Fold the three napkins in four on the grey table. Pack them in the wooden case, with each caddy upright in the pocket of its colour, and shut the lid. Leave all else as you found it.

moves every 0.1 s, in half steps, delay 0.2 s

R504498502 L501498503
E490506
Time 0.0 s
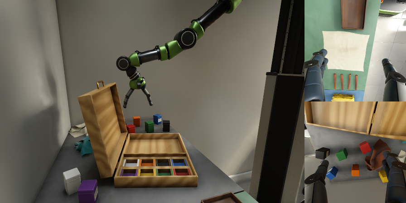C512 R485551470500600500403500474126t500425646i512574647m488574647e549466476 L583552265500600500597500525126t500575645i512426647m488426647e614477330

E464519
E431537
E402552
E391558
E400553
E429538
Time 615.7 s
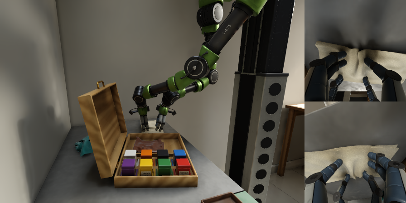C512 R514594492470595491511495401060t500461645i512538647m488537647e601517527 L494594490514599498491503600041t500530645i512471646m488472646e557501437

R505486526498498501500t500499500i500500499m500501500 L501484527
R502492529t500497500i500502500m500502500 L499490534
R499500532 L498498537499500498500
R498506530500500500500 L499506534
R497512522 L498510524
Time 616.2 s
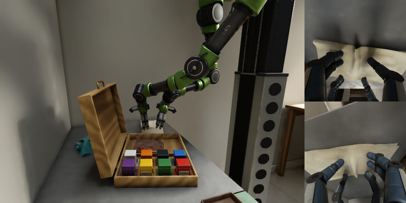C512 R514591495470595490512493401055t500463645i512536646m488536646e604517529 L494592494514599497491504600057t500538646i512464647m488464647e557501439

R498514513 L501514515
L502510506
R500506500
R502502499
hold
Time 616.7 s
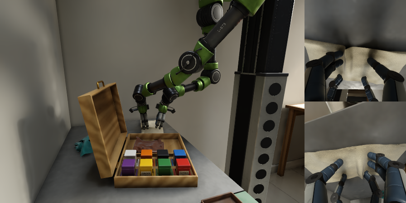C512 R513593500470595490512493401058t500462645i512537647m488537647e605517529 L493594499515599496491505599057t500538646i512463647m488463647e551495444

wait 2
R502502499 L504502499
Lt500501499
R502504499 L504504499
Lt500499500i500501500
Rt500504500i500497500m500497500 L503502497501500502500t500496500i500503500m500503500
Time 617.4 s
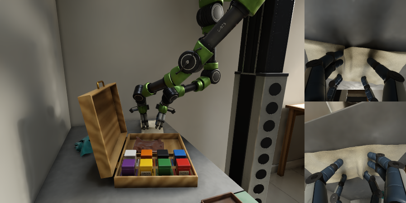C512 R513594500470595490512493401058t500462645i512537647m488537647e605517528 L494594499515599497491504600057t500537645i512463647m488463647e551495444

R502504499500502500500t500508499i500494499m500494499 Lt500492499i500506499m500506499
Rt500513498i500490499m500490499 L503502497t500486498i500511499m500511499
Rt500518497i500487498m500487498 Lt500483497i500513498m500513498
R501502497498500501500t500515497i500487498m500488498 L504502499t500486497i500512498m500511498
Rm500491499 Lt500493499i500508499m500507499
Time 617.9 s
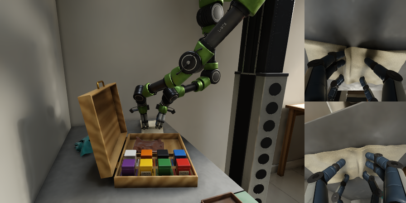C512 R513594500470595491511494401043t500471644i512531646m488530646e605517528 L494594499514599497491504600041t500528644i512470646m488471646e552496444

R502502499498498501500t500503500i500494500 L502502499t500500502i500503501m500502501
Rt500500502m500498501 L502502499498500501500t500504502i500500501
R502502499t500497502i500501501m500501501 Lt500505502i500498501m500498501
R502504499497500499500t500494503i500503502m500504502 Lt500506502i500497502m500497501
Rt500492502i500505502m500506501 Lt500507502i500496502m500496501
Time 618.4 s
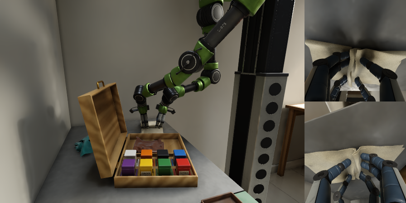C512 R513594500470595489512493401022t500481643i512520645m488520645e605517528 L494594499514599497491504599024t500520643i512479645m488478646e551495444

Rt500494502i500504502m500503501 L504504499499500498500t500505502i500498502m500499501
R501504502498500501500t500494502i500504502 L504504499t500505502i500498501
Rt500494502i500504502 L504504499497500499500t500505502i500498501
Rt500493502 Lt500506502
Rt500493502 Li500497502
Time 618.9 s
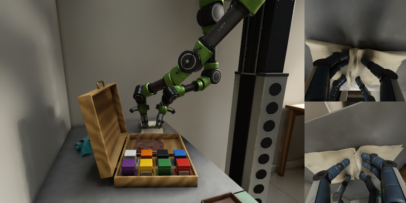C512 R513594499470595488512491401028t500478644i512522646m488524646e605517528 L493594499514599496491505599028t500522644i512478646m488476647e551494445

Rt500493502i500503501 Lt500507503
Rt500492502i500503501 Lt500508503
R503506501499500498500i500503501 Li500497501
Rt500492502i500503501 Lt500509502
L504506499
Rt500492502 Lt500509502
Rt500496502i500499500 Lt500509502i500498500
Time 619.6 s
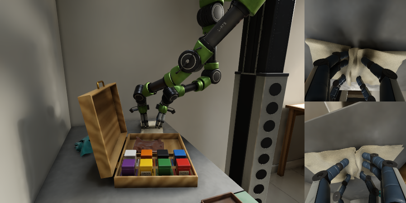C512 R513594499470595488512491401031t500476645i512525647m488524646e605517528 L493594499514599496491505599030t500523645i512476647m488476647e551494445

R501506502497498499500t500503500i500495499m500497500 Lt500509502
R501504504t500508497i500491497m500493498
R503504501495498498500t500514495i500487496m500488497 Lt500510502
R502502499496498499500t500515495i500488496m500488496 Li500500499
R502500499496498499500i500491498 Li500501500
R500502500496498499500t500504499m500496499 Lt500510502i500501500
R500502500496498499500t500498502i500500501m500500501 Li500501500
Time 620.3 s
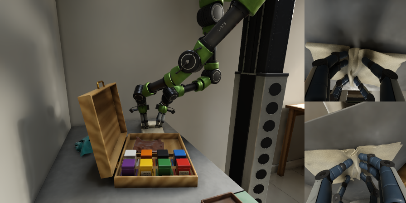C512 R513594500471595486513489401009t500488641i512514644m488514644e606517528 L493594499514599496491505599032t500524645i512474647m488476647e551495445

R501502502t500496503i500502502m500502502 Li500501500
Rm500501502
R502502499498500501500t500501501i500500501m500499501 Li500501500
R502504499t500504499i500497500m500496499
Rt500506498i500496499m500495498
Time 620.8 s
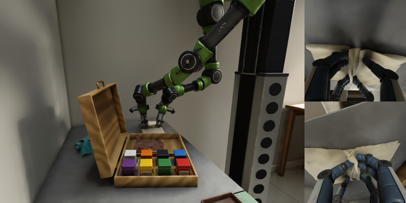C512 R513594500471594483514487402005t500489642i512510644m488512644e606517529 L493594499514599496491505599033t500525645i512475647m488476647e551495445

Rt500505498i500496500m500495499
Rt500506498i500495499m500495499
Rt500508497i500493498m500494498
Ri500493498m500494498
Rt500508496i500492498m500493497
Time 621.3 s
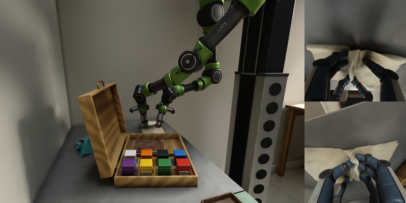C512 R513594499471594482514486402000t500492642i512509644m488509644e607517529 L493594499514599496491505599033t500526646i512476647m488476647e551495445

hold
hold
R501506502
hold
R501504502 Lt500508502
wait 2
Lt500501501i500503500m500503500
L504504499497502499500t500495499i500505499m500505499
L504504499495502498500t500488496i500510497m500509497
L504502499t500483494i500513496m500513496
L504502499495500498500t500485495
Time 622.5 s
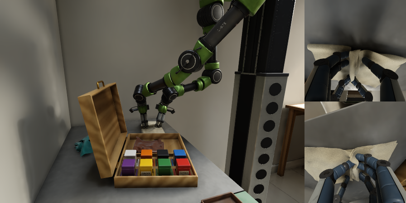C512 R513594500471594482514486402000t500492642i512509644m488508644e607517528 L493594499514599496491505599030t500525645i512478647m488478647e551494445

Lt500490497i500508498m500508498
L502500499496500499500t500499501i500502500m500502500
L502502499t500504503i500499502m500498502
L502504499t500504503m500498502
Lt500502501i500500501m500500501
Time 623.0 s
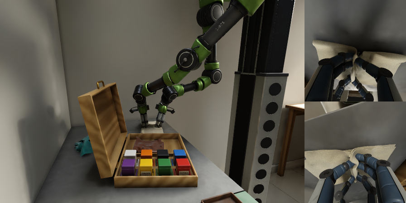C512 R513594500471594482514486402000t500492642i512509644m488508644e607517529 L494595499515599493492508599001t500508640i512490643m488491643e549492446

L503506497t500499500i500501501m500502500
Lt500498499i500502500m500503499
L503504497t500496499i500503500m500504499
L503502497t500495498i500504499m500505498
Lt500494498i500505499m500505498
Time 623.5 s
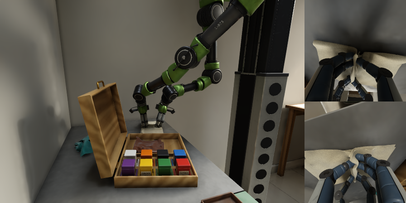C512 R513594500471594482514486402000t500492642i512508644m488508644e607517529 L493595499515599492492509599002t500510642i512490644m488490644e547490448

Lt500492497i500506499m500506498
hold
Li500506498m500506498
Li500507498m500507498
Lt500492497
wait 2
R502496499502500499500 L504494499502500499500i500508498m500507497
R504486499504500501500 L505482496504498499500
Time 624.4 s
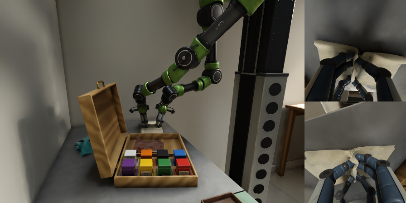C512 R513594500471594482514486402000t500492642i512508644m488508644e607517529 L493595499515599492492509599000t500508642i512491644m488492645e548491448

R503470497506498500500 L506466492
R504454494509498501500t500507498i500494498m500495499 L507452489506496500500t500491496m500507497
R508446493509494501500t500502500i500498500m500499500 L509442484506492500500t500496499i500504499m500504499
R509442490509492501500t500501500i500499500 L512440481508488497500t500494498i500505498m500505498
R510444488508486499500t500502500i500498500m500499500 L515440478508484497500t500492497i500507497m500506498
